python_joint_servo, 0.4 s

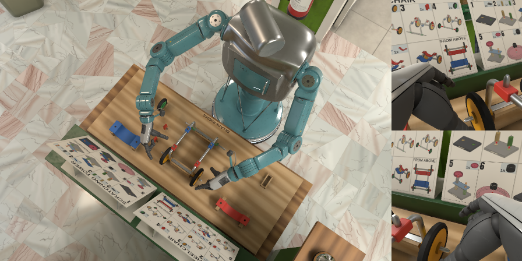R joints 71 34 -48 75 73 -52 38, 688 -148 118, 0 66 -75, 100 0 0, 72, tips 15 -13 123, 15 106 123, 6 43 75. L joints 56 18 -22 85 45 -63 33, 681 108 119, 11 -62 -78, -99 0 -14, 71, tips 15 12 123, 16 -104 124, 6 -44 74. Torso joints 210. Base. Camera 989 269 1808, -26 -18 -95, -59 81 1
right.servo_j([1.232, 0.601, -0.837, 1.317, 1.266, -0.901, 0.670])
right.gripper.move(0.072)
right.move_thumb(0.015, -0.013, 0.123)
right.move_index(0.015, 0.106, 0.123)
right.move_middle(0.006, 0.043, 0.075)
left.servo_j([0.974, 0.312, -0.388, 1.476, 0.794, -1.096, 0.572])
left.gripper.move(0.071)
left.move_thumb(0.015, 0.012, 0.123)
left.move_index(0.016, -0.104, 0.124)
left.move_middle(0.006, -0.044, 0.074)
torso.move(0.210)
base.move(0.000, 0.000, 0.000)

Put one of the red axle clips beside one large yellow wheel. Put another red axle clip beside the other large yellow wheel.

right.servo_j([1.245, 0.615, -0.847, 1.338, 1.243, -0.927, 0.687])
right.gripper.move(0.047)
right.move_thumb(0.015, 0.005, 0.124)
right.move_index(0.015, 0.085, 0.126)
right.move_middle(0.006, 0.043, 0.074)
left.servo_j([0.994, 0.323, -0.397, 1.477, 0.790, -1.141, 0.582])
left.gripper.move(0.049)
left.move_thumb(0.016, -0.004, 0.125)
left.move_index(0.015, -0.091, 0.126)
left.move_middle(0.006, -0.044, 0.075)
